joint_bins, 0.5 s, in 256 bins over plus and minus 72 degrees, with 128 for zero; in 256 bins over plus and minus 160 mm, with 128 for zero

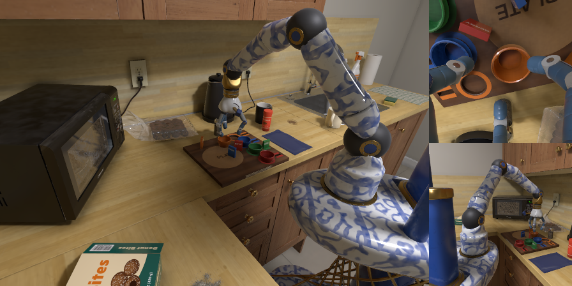R joints 7 34 -32 97 21 55 -45, 472 -248 85, 0 0 -100, 100 -4 0, 68, tips 0 -42 146, 36 21 146, -36 21 146. Torso joints 584. Base. Camera 363 668 543, 15 -86 -49, -98 -20 4

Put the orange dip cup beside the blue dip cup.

128 129 129 125 128 129 128 123 128 128 128 128 128 128 128 128 128 128 128 128 128
